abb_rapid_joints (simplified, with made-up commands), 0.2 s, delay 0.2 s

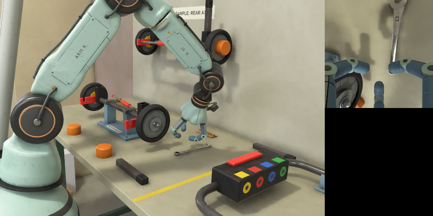R joints 16 20 105 35 58 81, 434 -18 63, -1 46 -89, -49 -78 -40, 36, tips 0 -26 133, 23 13 133, -22 13 133. Torso joints 157. Base. Camera -215 -772 422, 57 78 -25, 81 -59 2
MoveAbsJ [16.5,19.6,105.1,34.8,58.4,80.6], v10, fine, tool0;
g_MoveTo 35.9;
Set_thumb [0.0,-25.8,132.6];
Set_index [22.7,13.1,132.9];
Set_middle [-22.2,13.2,132.8];
Set_torso [157.0];
Set_base [0.0,0.0,0.0];

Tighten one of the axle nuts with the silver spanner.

MoveAbsJ [8.8,19.3,102.8,16.4,49.8,81.8], v400, fine, tool0;
g_MoveTo 35.6;
Set_thumb [0.0,-25.2,132.6];
Set_index [22.8,13.2,132.9];
Set_middle [-21.8,12.8,132.8];
